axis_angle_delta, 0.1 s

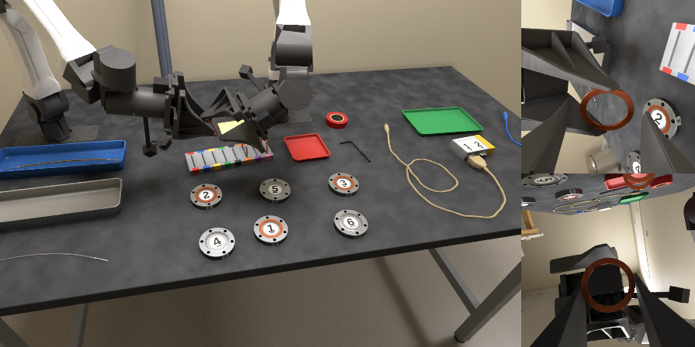R 286 85 966, -1 98 -19, -100 -1 0, 47. L 287 101 966, 8 -86 -51, -1 51 -86, 66. Camera 908 60 1393, -72 17 -67, 20 98 4

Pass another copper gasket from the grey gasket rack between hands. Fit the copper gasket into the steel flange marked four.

right position: 0.0 0.0 0.0; gripper: 4.5
left position: 0.0 0.0 0.1; rotation: -0.93 0.30 -0.21 0.3; gripper: 4.7
